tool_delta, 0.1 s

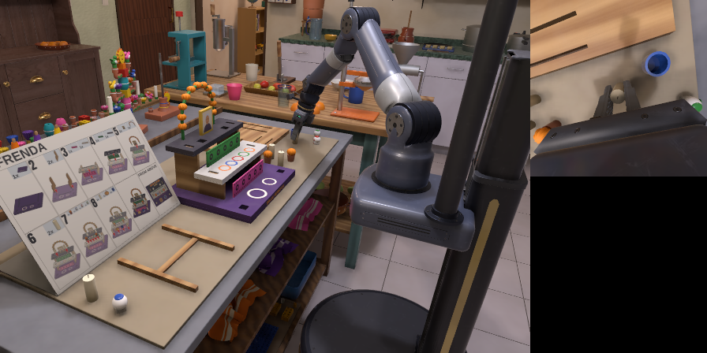R 144 552 1523, -24 96 11, 41 0 91, 21. Base. Camera 595, 2 44 90, 100 -4 0

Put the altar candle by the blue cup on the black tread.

R501497495500500500494
